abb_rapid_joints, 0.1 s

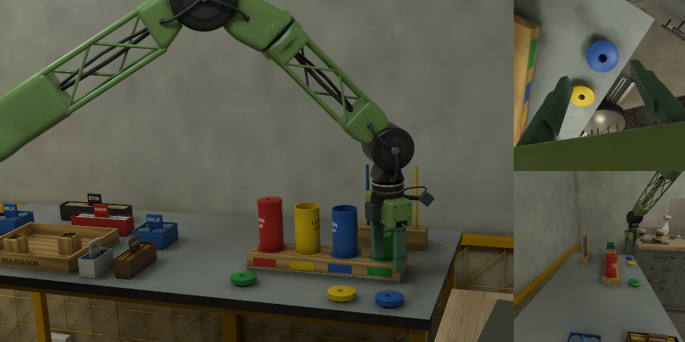R joints 14 55 82 0 43 -13, 969 -236 94, 0 0 -100, -3 -100 0, 78. Torso joints 727. Base. Camera 192 -1574 675, 34 91 -24, 93 -36 -5
MoveAbsJ [14.5,55.2,82.2,-0.3,42.6,-12.6], vmax, fine, tool0;
g_MoveTo 77.5;
Set_torso [726.9];
Set_base [0.0,0.0,0.0];

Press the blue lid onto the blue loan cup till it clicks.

MoveAbsJ [14.8,57.5,82.6,-0.5,39.8,-12.8], vmax, fine, tool0;
Set_base [-0.1,0.0,0.0];
